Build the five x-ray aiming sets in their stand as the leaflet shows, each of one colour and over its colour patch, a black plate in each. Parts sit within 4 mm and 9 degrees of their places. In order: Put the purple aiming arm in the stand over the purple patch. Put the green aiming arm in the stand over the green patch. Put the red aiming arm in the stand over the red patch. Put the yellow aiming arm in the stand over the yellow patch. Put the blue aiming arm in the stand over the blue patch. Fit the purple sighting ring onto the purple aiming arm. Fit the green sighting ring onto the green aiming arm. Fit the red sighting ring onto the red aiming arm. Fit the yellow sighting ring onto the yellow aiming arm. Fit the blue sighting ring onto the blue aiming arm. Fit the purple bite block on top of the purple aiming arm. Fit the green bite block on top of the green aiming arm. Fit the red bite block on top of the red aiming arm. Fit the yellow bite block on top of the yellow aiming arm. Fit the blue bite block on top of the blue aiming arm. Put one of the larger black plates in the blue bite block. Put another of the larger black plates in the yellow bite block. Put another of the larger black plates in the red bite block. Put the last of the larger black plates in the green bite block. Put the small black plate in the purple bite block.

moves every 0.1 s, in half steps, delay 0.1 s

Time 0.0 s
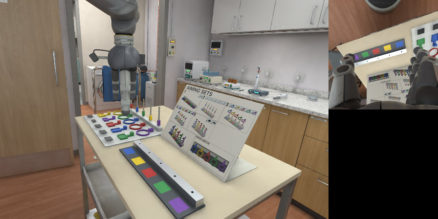C516 R471543410500600500480500598152t500408676i530590678m500590678r470590678e383437382

hold
B500500504
B500500513
B500500526
R499500503 B500500539
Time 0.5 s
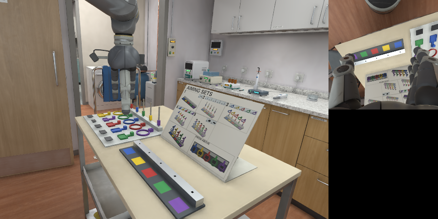C516 R470543414500600500477500597152t500408676i530590678m500590678r470590678e383437383

B500500550
R499500503 B500500559
B500500566
R498500501 B500500572
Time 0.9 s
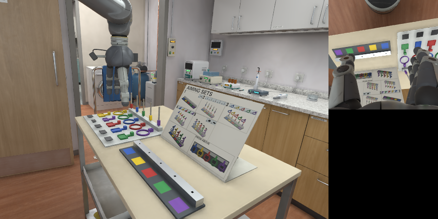C516 R461543436500600500462500592152t500408676i530590678m500590678r470590678e381437391

B500500574
R498498501 B500500574
B500500571
B500500567
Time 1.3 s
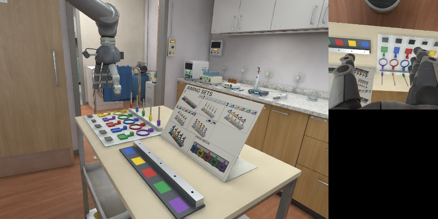C516 R442542465500600500442500581152t500408676i530590678m500590678r470590678e375437402

B500500559
B500500551
R502500499 B500500540
R503500498 B500500528
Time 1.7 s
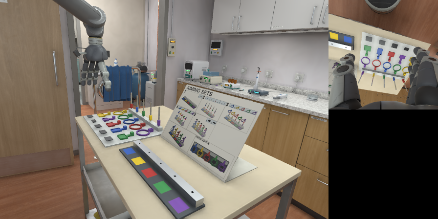C516 R426542482500600500430500571152t500408676i530590678m500590678r470590678e368437410

B500500514
R502500496 B504500504
B515500500
B531500499
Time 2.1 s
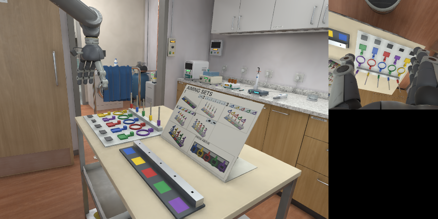C516 R421542487500600500426500567152t500408676i530590678m500590678r470590678e367437413

B544500499
B551500499
B553500499
B548500499
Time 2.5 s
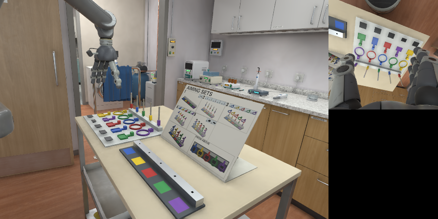C516 R435542502500600500426500567152t500408676i530590678m500590678r470590678e378437426

R500500500 B539500500
B526500500
hold
hold
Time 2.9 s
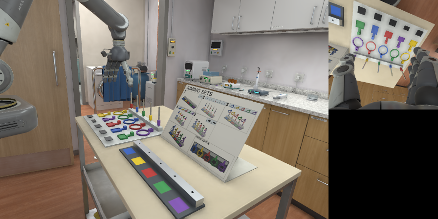C516 R445543513500600500426500567152t500408676i530590678m500590678r470590678e390437438

hold
hold
hold
hold
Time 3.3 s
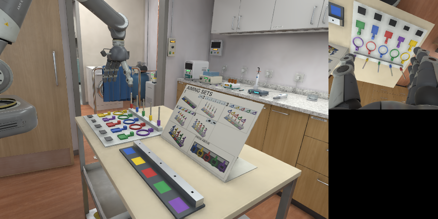C516 R445543513500600500426500567152t500408676i530590678m500590678r470590678e390437438

hold
Ri500503499r500503499
Ri500513494r500513494
Ri500520490r500520490
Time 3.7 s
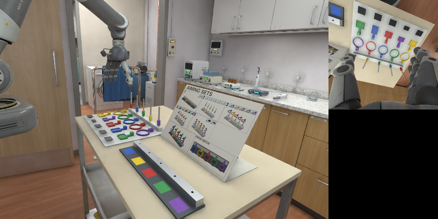C516 R445543512500600500426500567152t500408676i530592678m500590678r470592678e390437438

Ri500528482r500528482
Ri500522485r500522485
Ri500515489r500515489
Ri500508494r500508494
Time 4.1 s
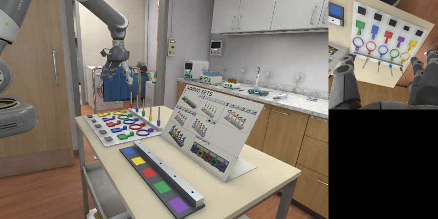C516 R445543512500600500426500567152t500407676i530619661m500590678r470619661e390437438

hold
Rt500501500m500499500
R502500499t500509500m500491500
R506502499t500512500m500488500
R514504496t500511500m500489500
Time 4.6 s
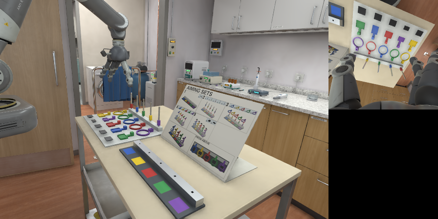C516 R445543512500600500426500567152t500409676i530624658m500588679r470624658e390437438

R522508494t500509499m500490499
R531510493500502500500t500508499m500489499
R539512491502506499500t500507500m500489500
R545514490502506499500t500507500m500488500
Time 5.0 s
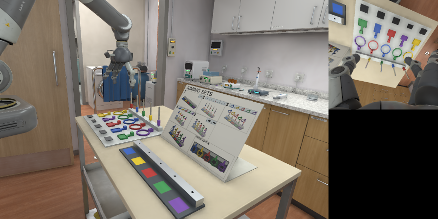C516 R451544511500600500427500568123t500424676i530624658m500570678r470624658e393438439

R548514488502508499500t500507500m500487500
R553516487503508501500t500507500m500488500
R553518487503508501500t500508500m500488500
R553516487503510498500t500508499m500488500
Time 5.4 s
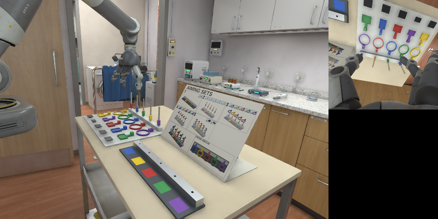C516 R460547509500600501430499572104t500430676i530624658m500558678r470624658e398441441

R551516488503510498500t500509500m500488500
R553516487503510498500t500510500m500488500
R555518486502510499500t500510500m500488500
R553516487502510499500t500510500m500488500
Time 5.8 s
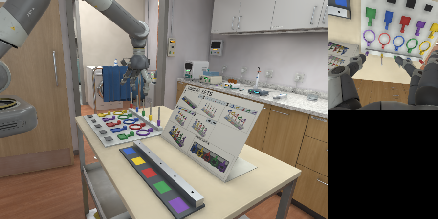C516 R472551506501600503436498577082t500439676i530624658m500544678r470624658e404444442

R551516488503508498500t500509500m500488500
R551516488503508498500t500511500m500488500
R553516487503508498500t500512500m500489500
R549518489502508499500t500512500m500495500
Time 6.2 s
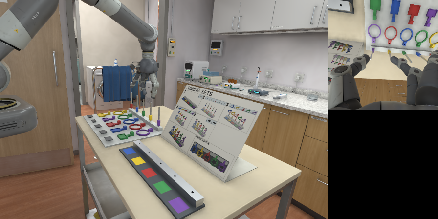C516 R485555503501600505442497582054t500451676i530624658m500529678r470624658e411448443

R545516490502508499500t500512500m500495500
R539516491t500512500
R533516492502502499500t500513500m500498500
R525516495t500513500
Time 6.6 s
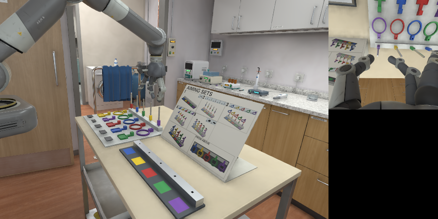C516 R494559501502600506446496584038t500463676i530624658m500523678r470624658e417453444

R519514496t500503499m500494498
R512512497t500508497i500497502m500484494r500497502
R508510498t500503499i500501499m500496499r500501499
R506506499t500509498i500499501m500492498r500499501
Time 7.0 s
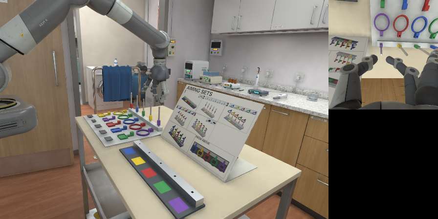C516 R499562500502600506446496584017t500473675i530621660m500514675r470621660e421456445

R504504500t500501501i500503497m500510503r500503497
R502502499i500505496r500505496
hold
hold
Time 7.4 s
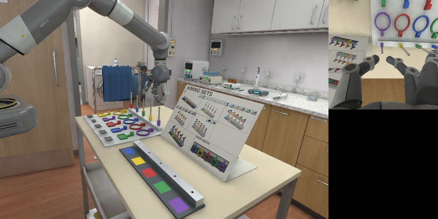C516 R499563500502600506446496584020t500477675i530621660m500520677r470621660e422457445

hold
R500502500m500501501
R500514500
R500530500
R502554499
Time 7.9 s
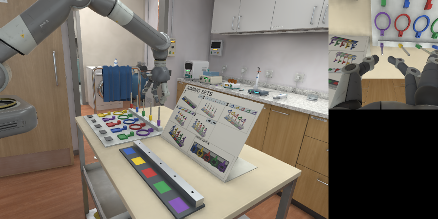C516 R499564500502600506446496584023t500476675i530623658m500523678r470623659e422457445

R502576499
R500584500
R500578500
R500562500
